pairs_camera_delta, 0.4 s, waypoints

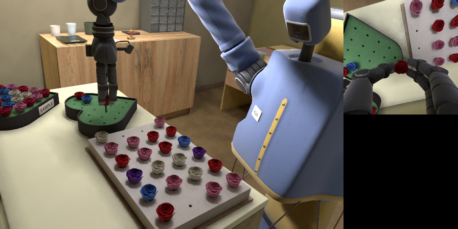R -202 -58 830, -7 90 42, 33 42 -84, 28, tips 0 -26 176, 15 25 178, -15 25 178. Base. Camera 1256, 8 -89 -44

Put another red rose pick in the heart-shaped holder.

position x=-77 y=-21 z=+65 rotation rx=+0.1 ry=+1.8 rz=+0.7 grip=-15 thumb thumb_x=+0 thumb_y=+7 thumb_z=-2 index index_x=+0 index_y=-5 index_z=-1 middle middle_x=+0 middle_y=-5 middle_z=-1 | base forward=+0 left=+0 turn_left=+0.0
